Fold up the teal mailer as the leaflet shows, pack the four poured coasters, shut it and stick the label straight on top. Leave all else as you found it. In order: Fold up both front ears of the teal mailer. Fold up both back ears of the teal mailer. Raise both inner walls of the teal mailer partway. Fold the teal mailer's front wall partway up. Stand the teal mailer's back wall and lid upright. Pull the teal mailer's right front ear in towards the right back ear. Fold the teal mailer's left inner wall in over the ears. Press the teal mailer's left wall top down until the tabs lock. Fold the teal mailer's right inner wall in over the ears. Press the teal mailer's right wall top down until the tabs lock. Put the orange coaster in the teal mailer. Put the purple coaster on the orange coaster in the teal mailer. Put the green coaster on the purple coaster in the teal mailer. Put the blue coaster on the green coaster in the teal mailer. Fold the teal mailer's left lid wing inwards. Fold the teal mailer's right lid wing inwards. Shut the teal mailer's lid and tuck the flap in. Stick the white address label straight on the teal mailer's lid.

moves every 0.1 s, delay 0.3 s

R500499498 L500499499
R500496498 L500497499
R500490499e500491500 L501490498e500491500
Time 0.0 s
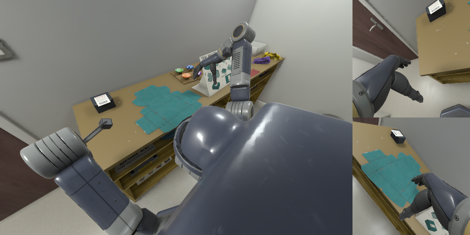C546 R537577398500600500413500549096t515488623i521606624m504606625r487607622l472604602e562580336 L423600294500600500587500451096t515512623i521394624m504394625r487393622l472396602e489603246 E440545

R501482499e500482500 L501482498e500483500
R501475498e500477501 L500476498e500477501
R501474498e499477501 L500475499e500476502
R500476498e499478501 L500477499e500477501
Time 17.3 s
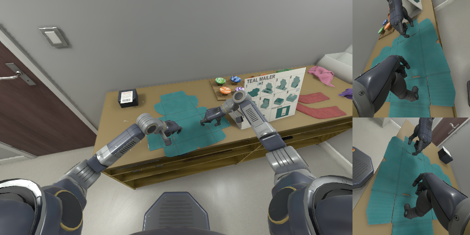C551 R549647354500600500400500501038t515511614i515584615m506543575r490540566l478539560e595604284 L494648335500600500422500437038t515489614i515417615m506456575r490460566l478461560e412617275 E499551

R500512499 L500511499
R500509499 L500509499
R499507498500501500500 L498508499500501500500
R492507494500504500500t500499501 L490508501500503500500t500501501
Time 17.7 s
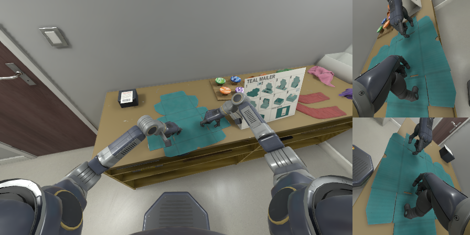C551 R550652354500600500400500501038t515511614i515584615m506543575r490540566l478539560e594606284 L494652335500600500422500437038t515489614i515417615m506456575r490460566l478461560e413619274 E499551

R484507490499506500500 L482508503499506500500
R479507486499507500500i500501501 L475507504500507501500i500503501
R477507485499507500500t504500501i500502502 L473507504500507501500t497505502e484494495
R476507485499507501500t505501501 L472507503499508501500t496506503
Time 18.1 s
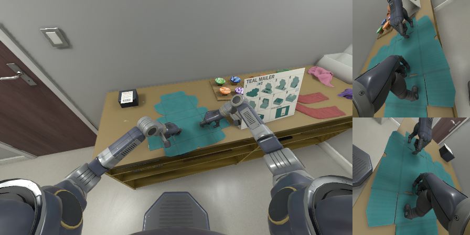C551 R549653355500600502400500504038t513510613i515582614m506543575r490540566l478539560e593607284 L493653336501600501421501439037t517487612i515415614m506456575r490460566l478461560e412619273 E499551

R476507485499507501500t506501501i500504502 L472508504499508501500t496508503i499504501
R477508485498507500500i500505502 L473508504499508501500
R477508484498507500500t506502501i500506502 L472508504500507501500t497509502
R478508485499508500500t506502501i500506502e494511486 L470508504500507501500t494513502
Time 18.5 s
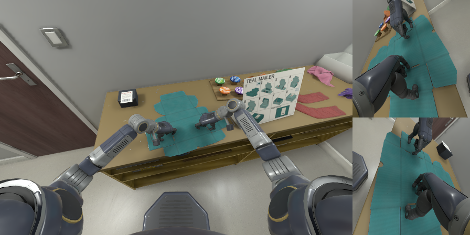C551 R541652350501600502401500515038t512509614i515580614m506543575r490540566l478539560e592612278 L484652337501600501415501448035t517485613i515415615m506456575r490460566l478461560e406616272 E499551

R477508484499508500500i500507502 L471508503499508501500t494514501
R477508484498507500500t506502501i500507502 L470508504499508501500t493517502i501503500
R477508485498506500500t506503501i501508502 L474508504500507501500t495516501
R485506490499504500500 L482506502500504501500i501502500
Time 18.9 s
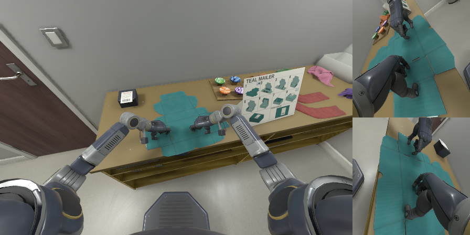C551 R531653345501600502404500528038t514509614i515581615m506543575r490540566l478539560e589617272 L473652339501600501409501459031t517483613i514417615m506456575r490460566l478461560e401613270 E499551

R493502494 L490502500t497513501
R502493497499499500500i501506501 L496493497499499499500
R509484495499497501500t500504496i500498495 L497484492500498498500t502497496i500503493
R520485485501498504500t497504493i500493493 L490485481502499496500t504487493e492503477
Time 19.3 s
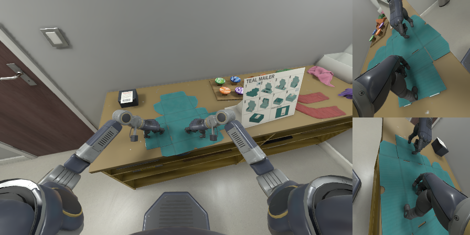C551 R525652340500600502406500535039t516510614i515583615m506543575r490540566l478539560e587620269 L466652340500600501406501466038t513491614i515418615m506456575r490460566l478461560e399611270 E499551

R527494473502499506500t497503493i500492493 L480494471503499494500t504486493i500503494e493508459
R529500468502500507500t498500499i500497500 L474500467503500493500t502491499i500503500m500500499l500500499
R526502470502500506500t499508498i501490497m500500498r500500498l501500498e489512457 L475501470502500493500t502486497i502511496m500500497r500500498l501500498
R515502482501500504500t499501499i500498498m500500499r500500499l501500500 L485502483t501496499i501503499m500500499r500500499l500500499
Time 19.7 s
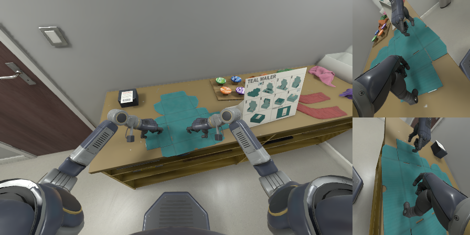C551 R531648335496600502406496533032t517515610i515582611m506543575r490540566l478539560e589622259 L463648333504600502407504464036t514490610i516422609m506456575r490460566l478461560e397613258 E499551

Rt500505498i501494498m500500498r500500499l500500499 L495501494500501499500t501491496i501507497m500500497r500499498l500499498
R501501500t500497499i500503499m500500501r500500501l500500501 L500501500t500506499i499493501m500500502r500500501l500500501
Ri500502500 Lt500505500
Lm500500502
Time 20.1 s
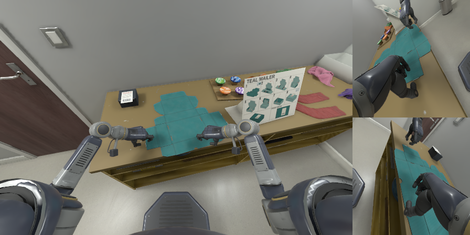C551 R540648326489599505406488533025t516519607i516575608m506544573r490540565l479539559e586626249 L455648325512599505408513464021t516478607i517429607m506456573r490460565l479461559e398616246 E499551

hold
R500500498 L500500498
L501500498
hold
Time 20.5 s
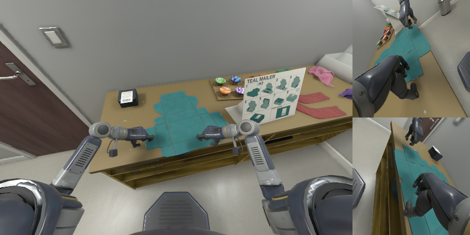C551 R540648326489599504406488533028t516517607i516577607m506543574r490540566l479539560e586626248 L455648324512599505407513465028t516483607i516423607m506456574r490460566l479461559e398616245 E499551

R501500499
hold
R500500499
R508501504500497500500 L509500497500497500500
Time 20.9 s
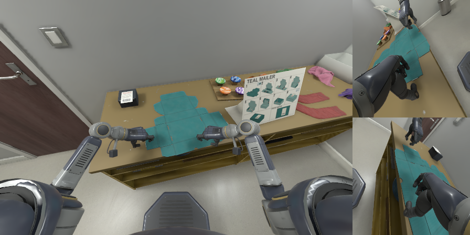C551 R540648326489599504406488533029t516517607i516577608m506544574r490540566l479539560e586626248 L455648324512599505407513465029t516483607i516422607m506456574r490460566l479461559e398616245 E499551

R522502515500492500500 L526501493500492500500
R533502523500489500500 L538501490500489500500
R537501525501488500500 L542501489500488500500
R537501525501488500500 L542501489500488500500
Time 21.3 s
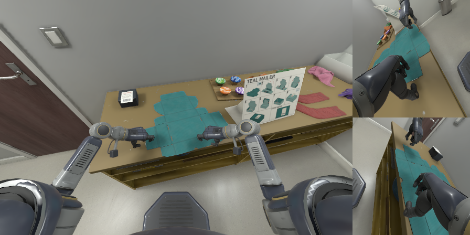C551 R543649327489599503405489529029t516517607i516577608m506544574r490540566l479539560e590623252 L458649323511599505409512461029t516483607i516422607m506456574r490460566l479461559e401618244 E499551

R535501524500488500500 L541501489500488500500
R526500518500491500500 L531500492500490500500
R512499509 L514499496
R502499501500499500500
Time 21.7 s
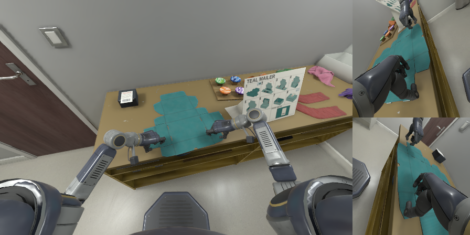C551 R558650338488599502401488512029t516517607i516577608m506544574r490540566l479539560e598613266 L476650319510599506417512446029t516483607i516422607m506456574r490460566l479461559e410625241 E499551

hold
hold
R500500499
hold
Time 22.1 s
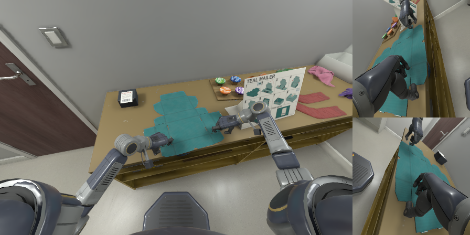C551 R563649342488599501401488505029t516517607i516577608m506544574r490540566l479539560e599611269 L482649318510599507421512440029t516483607i516422607m506456574r490460566l479461559e412626241 E499551

R500501500 L499500500
hold
hold
L500500499
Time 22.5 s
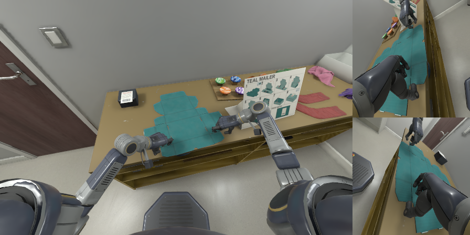C551 R563650342488599501401488506029t516517607i516577608m506544574r490540566l479539560e599611269 L482650318510599507421512440029t516483607i516422607m506456574r490460566l479461559e412626241 E499551

hold
R500500499 L500501499
R500504499 L500506499
R499509499 L500510499
R499510499e500500500 L500511499
R499508499 L500509499
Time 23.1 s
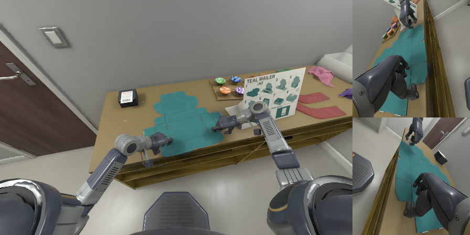C551 R563650342488599501401488506029t516517607i516577608m506544574r490540566l479539560e599611269 L482650318510599507421512441029t516483607i516422607m506456574r490460566l479461559e412626241 E499551

R500506500 L499506499
R500504499 L499504499
R500503499 Lt500501500
L499503500
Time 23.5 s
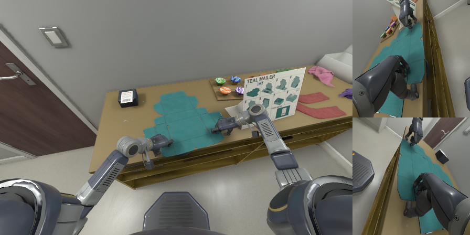C551 R563654342488599501401488506029t516517607i516577608m506544574r490540566l479539560e599611269 L482654318510599507421512441029t516483607i516422607m506456574r490460566l479461559e411625240 E499551

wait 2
R498501499t500498501 L501502500t500502500
R496499499 L503501501
R494499498 L505500501t501502501
R493500497 L506501501
